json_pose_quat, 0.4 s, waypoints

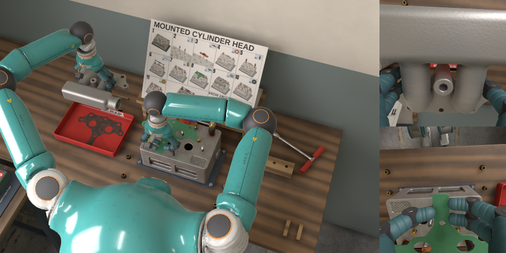R 355 42 218, 0 0 -100, 8 100 0, 16, tips 0 -19 130, 12 14 130, -12 14 131. L 516 326 275, 0 0 -100, 10 100 0, 101, tips 0 60 146, 12 -58 147, -12 -57 147. Base. Camera -427 -299 1531, 55 17 -82, 27 -96 -2
{"right": {"position": [0.355, 0.042, 0.218], "rotation": [0.001, -0.038, -0.999, -0.002], "gripper": 0.016, "thumb": [0.000, -0.019, 0.130], "index": [0.012, 0.014, 0.130], "middle": [-0.012, 0.014, 0.131]}, "left": {"position": [0.516, 0.326, 0.275], "rotation": [0.000, -0.048, -0.999, 0.000], "gripper": 0.101, "thumb": [0.000, 0.060, 0.146], "index": [0.012, -0.058, 0.147], "middle": [-0.012, -0.057, 0.147]}, "base": [0.000, 0.000, 0.000]}

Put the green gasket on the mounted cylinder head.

{"right": {"position": [0.368, 0.020, 0.215], "rotation": [-0.003, -0.039, -0.999, -0.002], "gripper": 0.001, "thumb": [0.000, -0.012, 0.127], "index": [0.012, 0.009, 0.128], "middle": [-0.012, 0.007, 0.127]}, "left": {"position": [0.515, 0.326, 0.278], "rotation": [-0.001, -0.048, -0.999, 0.000], "gripper": 0.086, "thumb": [0.000, 0.025, 0.144], "index": [0.012, -0.026, 0.147], "middle": [-0.012, -0.029, 0.147]}}
